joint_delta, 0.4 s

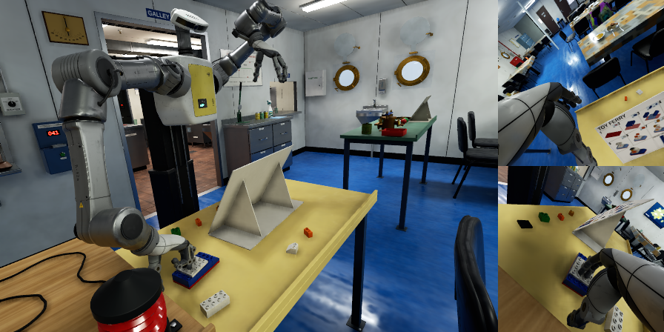R joints 36 87 -119 75 14 51 15, 294 -608 47, 1 3 -100, 24 97 3, 76, tips 11 4 134, 25 95 135, 7 96 134, -11 44 71. L joints 121 44 -81 114 -87 78 -94, 431 -39 542, -9 5 -99, -97 21 10, 104, tips 9 10 133, 25 -112 135, 6 -113 135, -11 -113 131. Torso joints 822. Base. Camera 683 -1054 477, -32 91 -27, 95 31 -8

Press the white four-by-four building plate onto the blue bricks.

R503498499507493475507505t500500499i501505500m499505502r500500501 L500498500494502501496500 T498 B500500500
